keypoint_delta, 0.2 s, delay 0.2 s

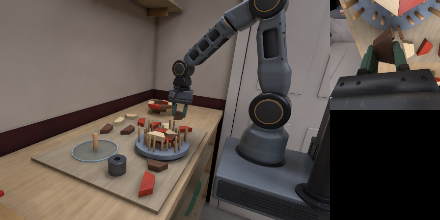R 78 237 758, 0 100 0, -97 0 24, 33. Base. Camera 373, 2 29 96, 100 -7 0

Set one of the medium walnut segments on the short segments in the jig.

R417502441468499511530499486 B500500500
